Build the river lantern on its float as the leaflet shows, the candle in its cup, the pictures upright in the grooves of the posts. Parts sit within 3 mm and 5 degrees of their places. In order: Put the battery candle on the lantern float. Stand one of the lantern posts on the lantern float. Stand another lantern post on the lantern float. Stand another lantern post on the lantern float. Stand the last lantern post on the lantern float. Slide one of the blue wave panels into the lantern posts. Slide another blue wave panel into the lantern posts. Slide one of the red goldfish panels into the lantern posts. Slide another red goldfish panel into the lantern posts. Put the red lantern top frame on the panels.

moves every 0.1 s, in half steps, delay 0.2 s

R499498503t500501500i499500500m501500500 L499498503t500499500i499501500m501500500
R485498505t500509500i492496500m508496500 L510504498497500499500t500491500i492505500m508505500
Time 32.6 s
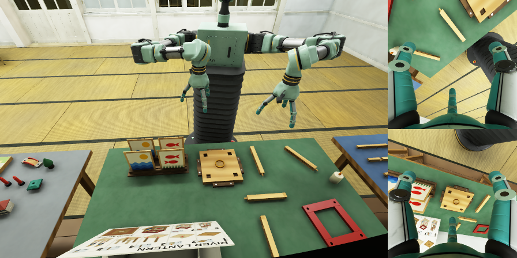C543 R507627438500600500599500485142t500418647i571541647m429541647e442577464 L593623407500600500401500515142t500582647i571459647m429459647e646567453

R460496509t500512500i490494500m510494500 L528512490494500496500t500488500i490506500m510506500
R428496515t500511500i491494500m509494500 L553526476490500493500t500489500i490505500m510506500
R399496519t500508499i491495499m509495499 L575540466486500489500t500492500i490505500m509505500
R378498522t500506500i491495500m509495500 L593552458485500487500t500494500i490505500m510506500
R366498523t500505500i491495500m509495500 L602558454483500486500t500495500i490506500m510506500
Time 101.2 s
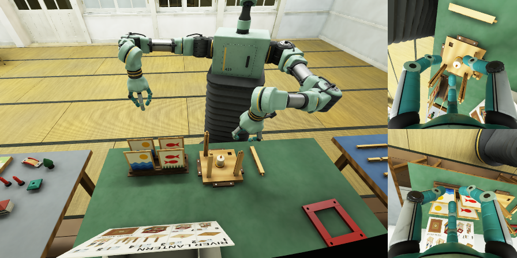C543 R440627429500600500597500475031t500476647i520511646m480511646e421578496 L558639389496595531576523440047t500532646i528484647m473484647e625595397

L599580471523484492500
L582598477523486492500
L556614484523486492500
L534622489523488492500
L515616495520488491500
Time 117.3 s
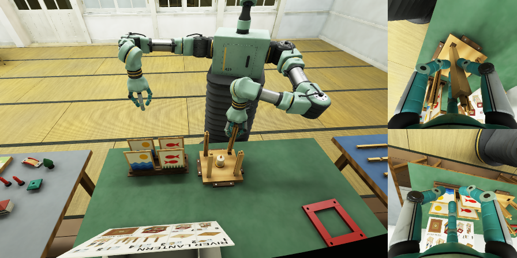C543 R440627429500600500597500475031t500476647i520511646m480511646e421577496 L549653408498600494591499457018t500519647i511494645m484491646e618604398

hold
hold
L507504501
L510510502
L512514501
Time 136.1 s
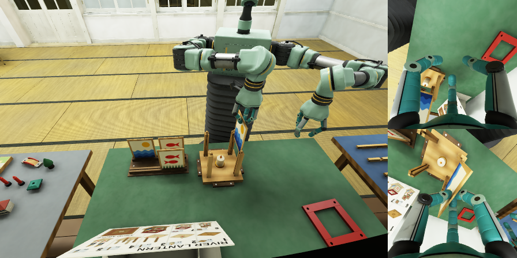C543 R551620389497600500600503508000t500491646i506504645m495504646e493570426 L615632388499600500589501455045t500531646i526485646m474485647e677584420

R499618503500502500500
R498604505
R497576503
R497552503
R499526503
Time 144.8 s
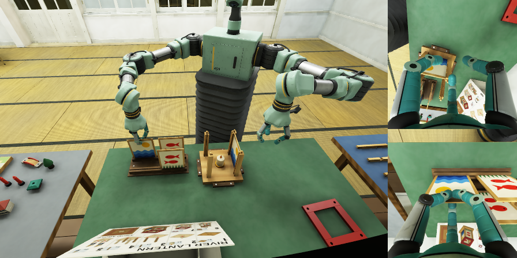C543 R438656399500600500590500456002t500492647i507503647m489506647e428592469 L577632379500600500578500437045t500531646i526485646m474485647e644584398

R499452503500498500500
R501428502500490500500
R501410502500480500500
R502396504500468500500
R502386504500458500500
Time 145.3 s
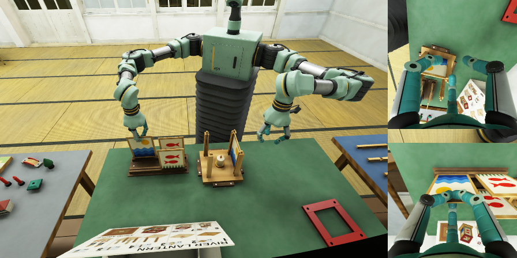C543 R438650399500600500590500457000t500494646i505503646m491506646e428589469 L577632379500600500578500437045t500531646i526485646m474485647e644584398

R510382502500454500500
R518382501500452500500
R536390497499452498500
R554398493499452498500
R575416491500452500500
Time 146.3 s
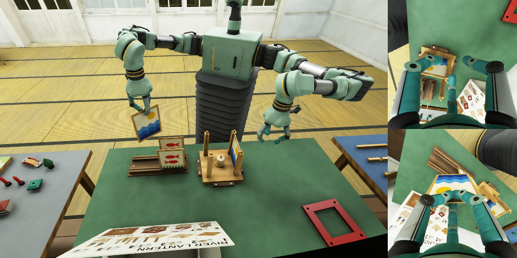C543 R454611396501600500598499518000t500494646i506503646m491506646e436562465 L577632379500600500578500437045t500531646i526485646m474485647e644584398

R614482486499452498500e556494455
R614484486499454498500e560496453
R614482486499454498500e566494453
R614484486499454498500
R614484486497452499500
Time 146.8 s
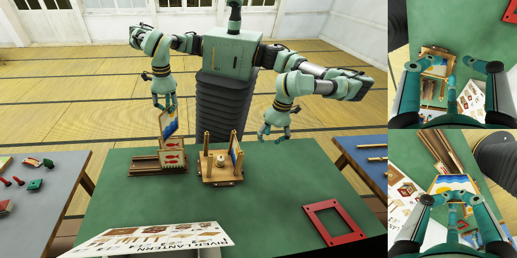C543 R478607393502600500587499550000t500494646i506503646m491506646e447559456 L577632379500600500578500437045t500531646i526485646m474485647e644584398

R615484488497452499500
R613486489497454499500
R609490488499456498500
R594498490499460498500
R576504492499468498500
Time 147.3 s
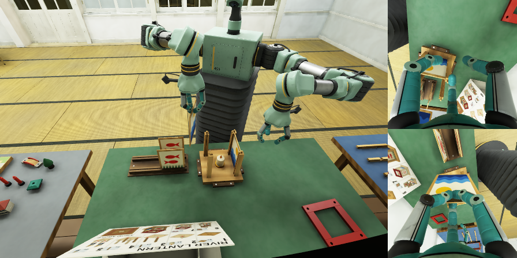C543 R502604389502600500565499576000t500494646i506503646m491506646e462556448 L577632379500600500578500437045t500531646i526485646m474485647e644584398

R549510496497478499500
R526510499497486499500
hold
R502502504
hold
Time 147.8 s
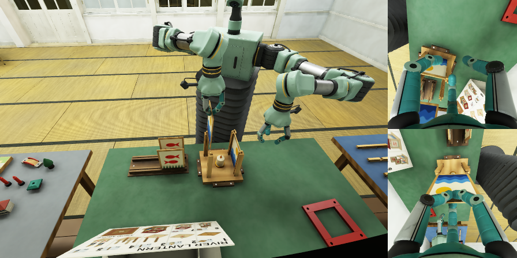C543 R516605387503600500548499588000t500494646i506503646m491506646e473556443 L577632379500600500578500437045t500531646i526485646m474485647e644584397

hold
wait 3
R498498505
hold
hold
hold
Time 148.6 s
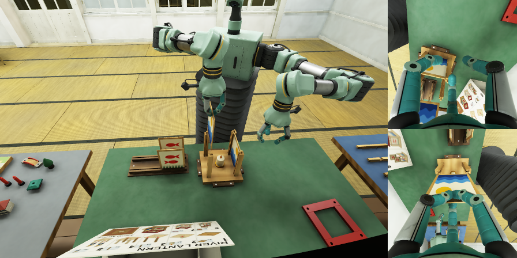C543 R517606387503600499546499589000t500494646i506503646m491506646e473556443 L577632379500600500578500437045t500531646i526485646m474485647e644584398

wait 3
R496504506500502500500
R494512507
R494518507
R495520504
R497520503
R499518503
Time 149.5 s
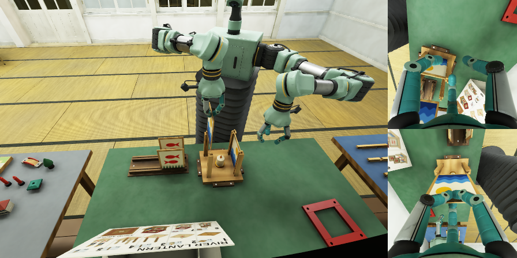C543 R517608387503600500547499588000t500494646i506503646m491506646e472558443 L577632379500600500578500437045t500531646i526485646m474485647e644584398

R500516504
R500512504
R500512504
R499512503
R499510503
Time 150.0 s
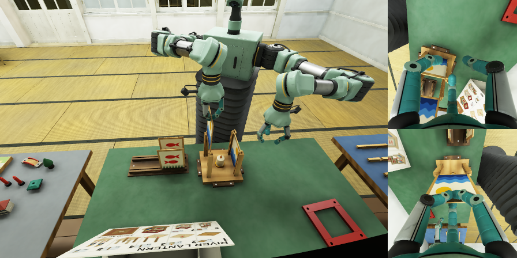C543 R517612387503600500547499588000t500494646i506503646m491506646e471560442 L577632379500600500578500437045t500531646i526485646m474485647e644584398

hold
hold
hold
hold
R498520505
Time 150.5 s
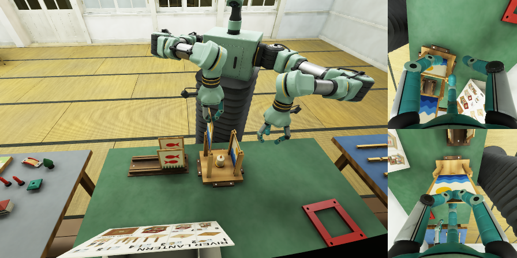C543 R517614387503600500547499588000t500494646i506503646m491506646e470562442 L577632379500600500578500437045t500531646i526485646m474485647e644584398

R498544505
R498580505
R499602503
R499620503e490594487
R499624503e494598487
R499618503499500498500e498588490
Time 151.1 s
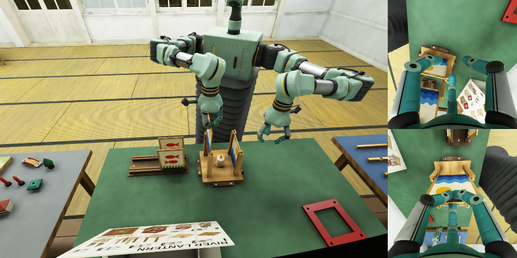C543 R516625387503600500547499588000t500494646i506503646m491506646e468569441 L577632379500600500578500437045t500531646i526485646m474485647e644584398

R497602503e499574494
R497578503
R498552505
R500526504500500500500
hold
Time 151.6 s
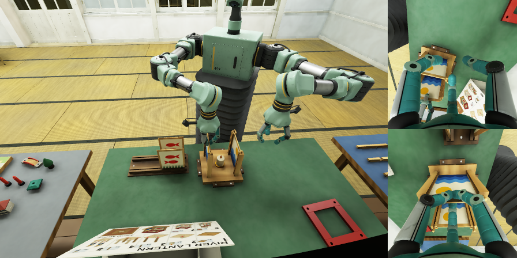C543 R516648387503600500547499589000t500494646i506503646m491506646e467585439 L577632379500600500578500437045t500531646i526485646m474485647e644584398

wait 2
R499498503t500515491i482490486m519488486
Rt500505497i493496496m507496496
R499500503t500499500i501500500m499500500
R499496503t500498500i502501500m498501500
R499476503t500497500i503502500m498501500
R493452503500502500500t500496500i503502500m497501500
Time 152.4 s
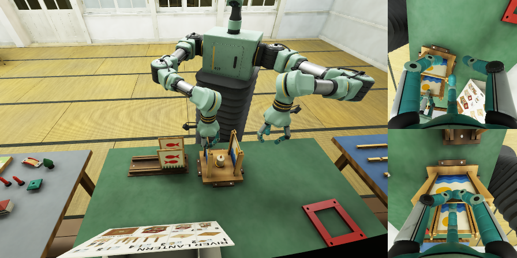C543 R516652387503600500547498589000t500494646i506503646m491506647e467588439 L577632379500600500578500437045t500531646i526485646m474485647e644584398

R467436500500512500500t500487500i510506500m490505499
R432440495501524502500t500487500i511507500
R399460490501536502500t500490500m494503500
R378480487501542502500i505503501
R366496486501546502500
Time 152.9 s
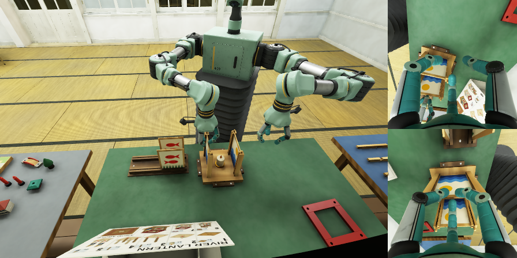C543 R512644386503600500551499586022t500481646i515508646m482511646e464583441 L577632379500600500578500437045t500531646i526485646m474485647e644584398

R364504486502546504500t500499500
R376508488500540504500
R395508490500534504500
R422508493499526503500
R448508497501518502500
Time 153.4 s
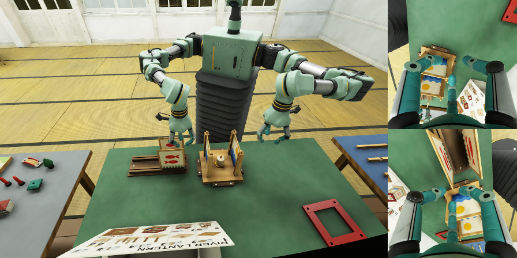C543 R486643383501600500575499566030t500477646i520512647m480512647e454581446 L577632379500600500578500437045t500531646i526485646m474485647e644584398

R471506500
hold
hold
hold
hold
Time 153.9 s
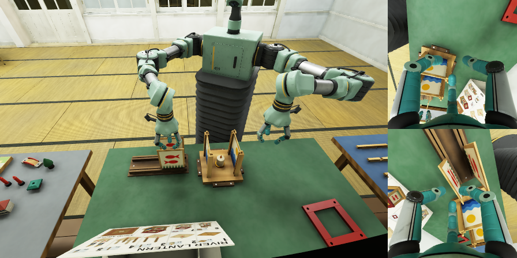C543 R475644381500600501583500556030t500477646i520512647m480512647e451582448 L577632379500600500578500437045t500531646i526485646m474485647e644584398

hold
hold
R501496502
hold
hold
R500496504
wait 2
R500512504t500504500i496498500m503498500
R500528504i495497500m504498500
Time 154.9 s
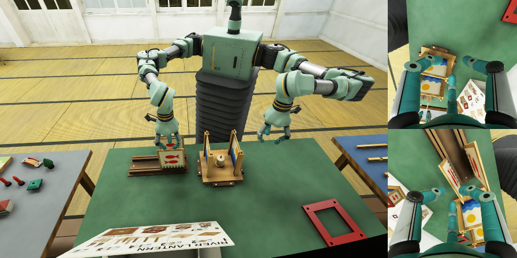C543 R475644381500600501583500556030t500477646i520512647m480512647e451582448 L577632379500600500578500437045t500531646i526485646m474485647e644584398

R500544504t500504500m504498500
R499548503t500504500i495497500m504497500
R499546503t500504500i495497500m504497500
R499538503t500504500i495497500m504497500
R500524504t500504500i495497500m505498500
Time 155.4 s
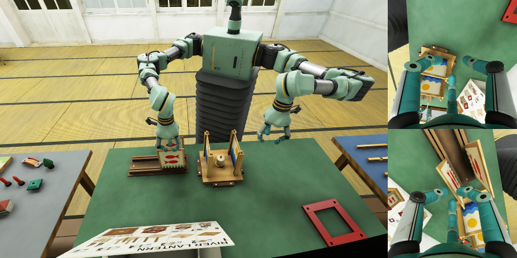C543 R475650381500600501583500556020t500481646i515509647m484509647e451586448 L577632379500600500578500437045t500531646i526485646m474485647e644584398

Rt500504500i495497500m505498500
Rt500504501i495497500m505498500
Rt500504500i499499499m505497499
Rt500499500m506497500
Rt500499499m506497499
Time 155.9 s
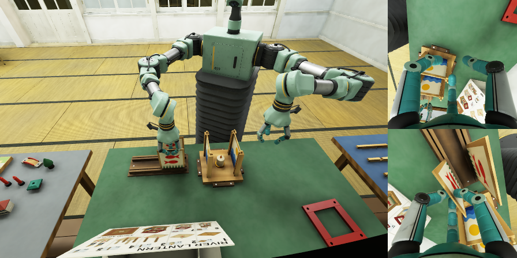C543 R475656381500600500583500556007t500487647i509505648m490506647e451589448 L577632379500600500578500437045t500531646i526485646m474485647e644584398

Rt500505498i493496497m505498497
Rt500514494i482490490m514493490
Rt500520489i474486481m522489481
R499494503t500520488i472484478m524488480
R499474503
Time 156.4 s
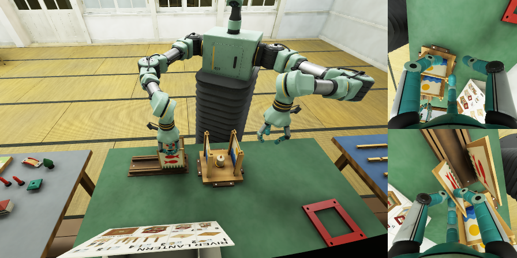C543 R475656381500600501583500556001t500491646i509505647m494502646e451589448 L577632379500600500578500437045t500531646i526485646m474485647e644584398

R499450503i473484479
R500420504
R500400504
R500382504
R504370505
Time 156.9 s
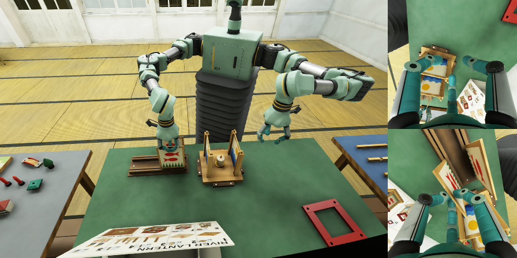C543 R475650381500600501583500556000t500493645i508505647m495501645e451585448 L577632379500600500578500437045t500531646i526485646m474485647e644584398

R515366509
R531366515
R553378525502500499500e530434499
R574392533502498499500e534440498
R595414541
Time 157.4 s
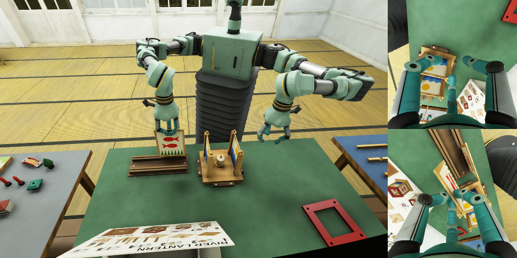C543 R477624382500600500583500556000t500493645i508505647m495501645e453569449 L577632379500600500578500437045t500531646i526485646m474485647e644584398

R608432546502498499500
R617448550
R621458551
R622464552502500499500
R624468552
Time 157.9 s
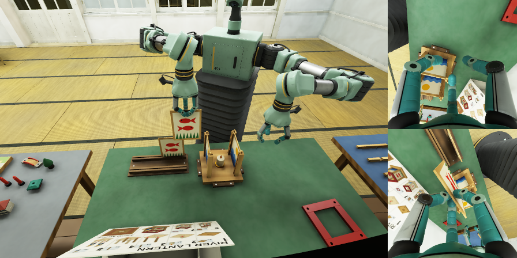C543 R496606389500600501582499557000t500493645i508505647m495501645e459558448 L577632379500600500578500437045t500531646i526485646m474485647e644584398

R624476552502498499500
R619486550502498499500
R600504543
R576520534
R546528523502500499500
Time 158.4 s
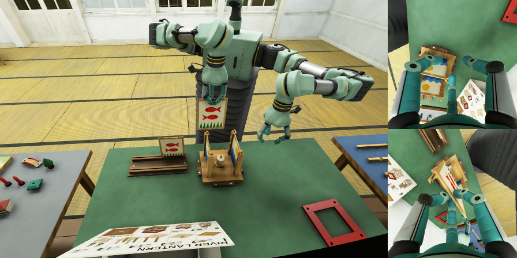C543 R522601399500600502582499557000t500493645i508505647m495501645e470554445 L577632379500600500578500437045t500531646i526485646m474485647e644584398

R521524513
R505514506
hold
hold
hold
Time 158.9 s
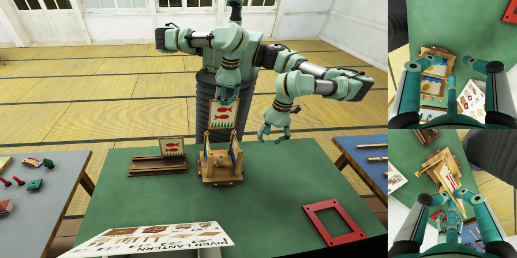C543 R532605403500600503582498558000t500493645i508505647m495501645e475557442 L577632379500600500578500437045t500531646i526485646m474485647e644584397

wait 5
R497498503
hold
hold
R498506505500498500500
R497514508
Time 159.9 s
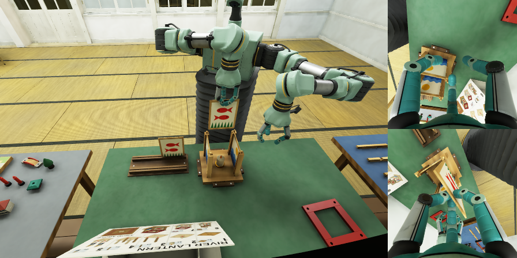C543 R532606403500600503582498558000t500493645i508505647m495501645e475557442 L577632379500600500578500437045t500531646i526485646m474485647e644584397

R497520508
R496520506500498500500e495526494
R498520505
R500518504
R499516503
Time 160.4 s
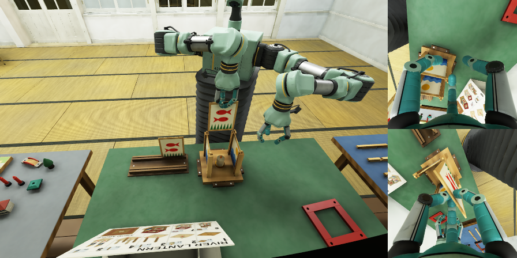C543 R532609404500600503581498559000t500493645i508505647m495501645e474560441 L577632379500600500578500437045t500531646i526485646m474485647e644584397

R499512503
R500512504
R500512504
R500510504
hold
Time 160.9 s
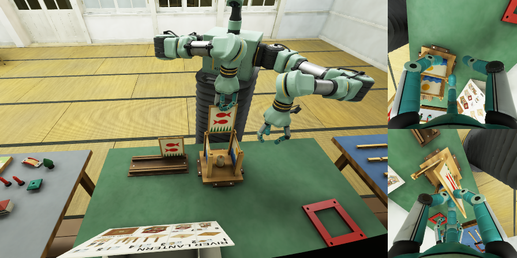C543 R532613404500600503581498559000t500493645i508505647m495501645e474563440 L577632379500600500578500437045t500531646i526485646m474485647e644584397

hold
hold
hold
R499520503
R499544503
R499580503
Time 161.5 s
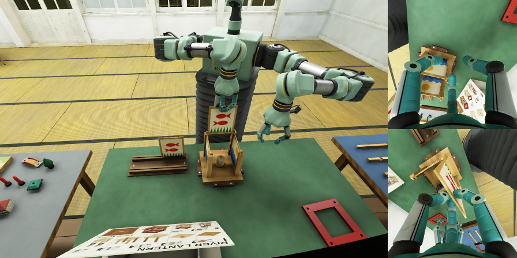C543 R532614404500600503581498559000t500493645i508505647m495501645e474564440 L577632379500600500578500437045t500531646i526485646m474485647e644584397

R499602503
R499618503
R501624502501500502500
R502618504
R502604504
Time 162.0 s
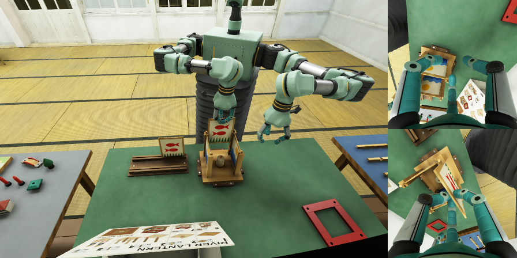C543 R532630404500600504581498559000t500493645i508505647m495501645e472575438 L577632379500600500578500437045t500531646i526485646m474485647e644584397

R500578504
R500552504
R499526503
R499510503
hold
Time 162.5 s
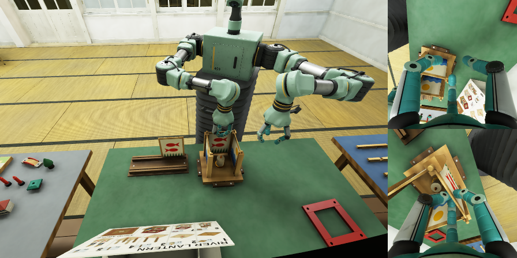C543 R532651404499600504581498559000t500493645i508505647m495501645e472589437 L577632379500600500578500437045t500531646i526485646m474485647e644584398

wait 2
Rt500509495i486491491m513494492 Lt500496500i496502500m504503500
R499500503t500501500i499500500m501500500
Rt500499500i501501500m499501500 Lt500496500i496502500m504503500
R499496503t500497500i502501500m498501500 L495498504t500496500i496502500m504502500
R499474503t500496499i502501499m497501499 L477498508500498500500t500500501i499500500m501500500
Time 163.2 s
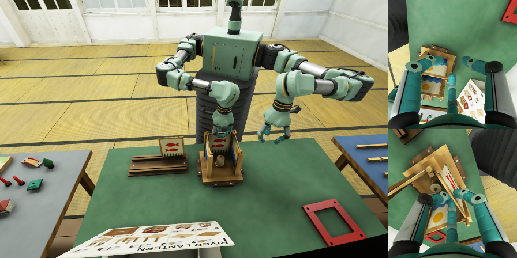C543 R532652404499600504581498559000t500492645i508505647m494502645e472590437 L577632379500600500578500437042t500529646i525486646m475486647e644584397

R495446504t500492500i507503499m492505500 L451498513t500498500i496502499m504502499
R475418513m491506500 L417500520500496500500t500498500i499501500m501500500
R451408527t500495501i505502500m493506501 L391502525500494500500t500497499i497502499m504502499
R415420540t500497501i502501500e420452536 L373504529500492500500t500499500i500500501m500500501
R391442551e398468550 L364504530500492500500
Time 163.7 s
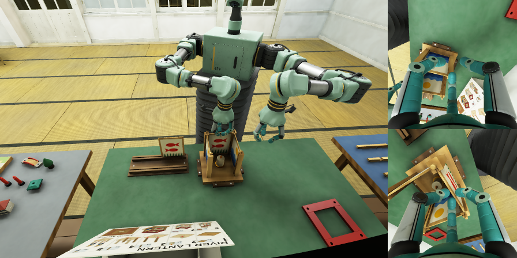C543 R532648404499600504581498559012t500485645i514508647m489505645e471585438 L573632380500600500579500438032t500525647i520488646m480488646e638584395

R375464558498500501500e386484562 L363506531498492501500
R370476563 L363506533498492501500m499500500
R370482563498500501500 L363506533498492501500
R370484563 L365506532500492500500
R368486562 L365506532500492500500
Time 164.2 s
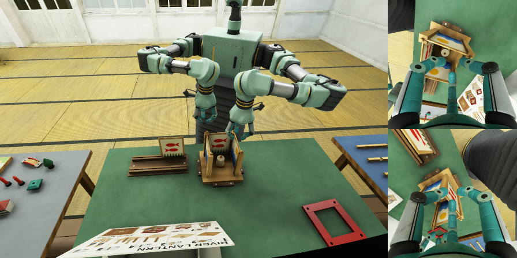C543 R510634413499600503581499559022t500481647i517509646m484509646e451578448 L544634385500600500582500443031t500524646i520488647m480488647e613586387

R368486562500500500500 L365506532500492500500
R368486562 L363506531498492501500
R368486564 L364506530498492501500
R370488563500500500500 L365506532499492503500
R369488561 L367506531499492503500
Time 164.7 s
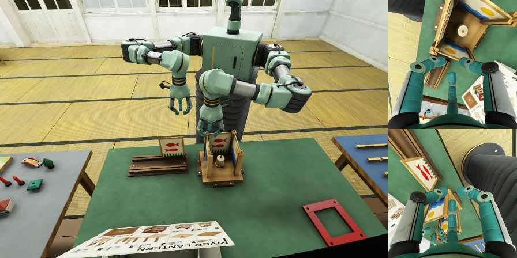C543 R483631425500600502581499559022t500481647i517509646m484509646e429576469 L515636391501600500585499448031t500524646i520488647m480489647e584587387

R371486560498500501500 L366510529499492503500
R371486560 L371516530498492501500
R371486560498500501500 L386524525500492500500
R371488560 L407530522
R373492559 L439532514499496503500
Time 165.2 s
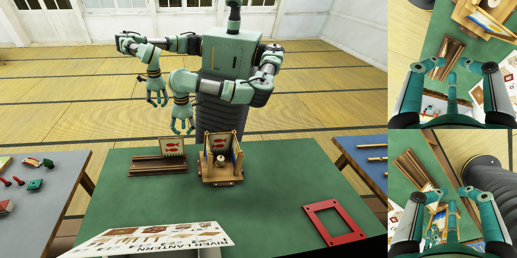C543 R455629438500600501581499559022t500481647i517509646m484509646e415574495 L487638397501600500588499453031t500524646i520488647m480489647e557587396

R379498557 L467528508499498503500
R399510548
R424522536498500501500 L500506500
R455520522
hold
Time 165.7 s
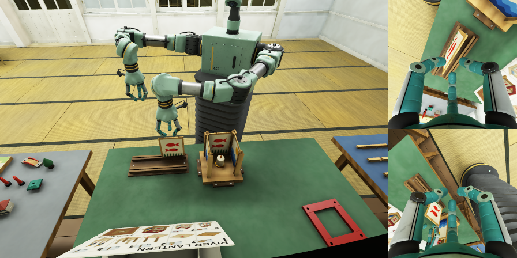C543 R429629450500600500581499559022t500481647i517509646m484509646e411575517 L473644400501600500590499456031t500524646i520488647m480489647e543590404

hold
hold
hold
hold
L503498503
R504496500
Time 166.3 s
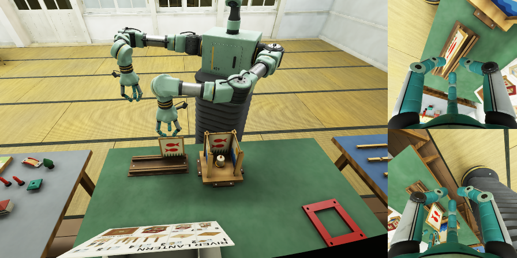C543 R423632452500600500581500559022t500481647i517509646m484509646e410577522 L473645400500600500590500456031t500524646i520488647m480489647e544590404

R508496499 L505498502
hold
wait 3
L506520499t500496500i496502500m504502500
L508544499t500495500i495503500m505503500
L508560499i495503500
